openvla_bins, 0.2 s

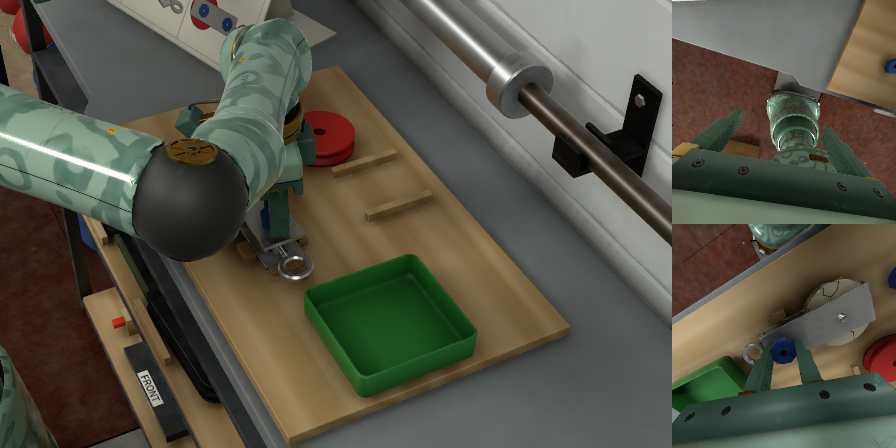R -67 -12 1261, 1 72 69, -21 -67 71, 31. L -389 -317 1401, -2 74 67, 50 58 -64, 110. Camera 909, 2 -74 -67

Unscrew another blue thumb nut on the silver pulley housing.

128 128 129 126 60 65 0 128 128 128 128 128 128 255
